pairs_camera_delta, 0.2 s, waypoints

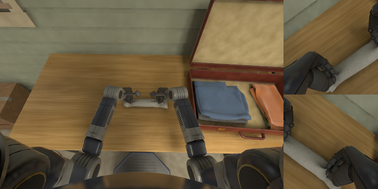R 105 40 807, -14 63 76, -9 -78 62, 1, tips 16 41 122, 21 56 124, 4 57 124, -12 54 122, -27 56 109. L -69 39 810, 15 64 76, -11 77 -63, 2, tips 15 -39 123, 20 -56 125, 4 -56 124, -12 -52 121, -27 -54 109. Base. Head 1 60. Camera 1560, 0 -50 -87

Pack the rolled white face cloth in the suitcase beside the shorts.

R: position x=+0 y=+3 z=-1 rotation rx=-3.6 ry=+0.0 rz=+0.0 grip=+5 thumb thumb_x=+0 thumb_y=-5 thumb_z=+1 index index_x=+0 index_y=+4 index_z=+0 middle middle_x=+0 middle_y=+4 middle_z=+1 ring ring_x=+0 ring_y=+7 ring_z=+0 little little_x=+0 little_y=+6 little_z=+0 | L: position x=+0 y=+2 z=-1 rotation rx=-4.6 ry=+0.0 rz=+0.0 grip=+1 thumb thumb_x=+0 thumb_y=+2 thumb_z=+0 index index_x=+0 index_y=-3 index_z=+0 middle middle_x=+0 middle_y=-4 middle_z=+0 ring ring_x=+0 ring_y=-7 ring_z=+0 little little_x=+0 little_y=-6 little_z=+0 | base forward=+0 left=+0 turn_left=+0.0 | head pan=+0.1 tilt=-0.1
